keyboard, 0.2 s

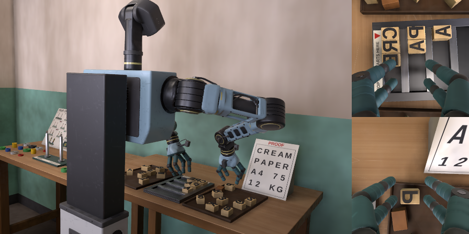R 266 428 1350, 24 91 33, 81 0 -59, 47, tips 19 -32 131, 19 31 131, -19 31 131, -19 -31 131. L 43 418 1385, 31 92 -24, -64 2 -77, 47, tips 19 32 131, 19 -31 131, -19 -31 131, -19 32 131. Base. Camera 484, 0 12 99, 100 -4 0

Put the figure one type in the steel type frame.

R> a1 L> a59 s6 e3
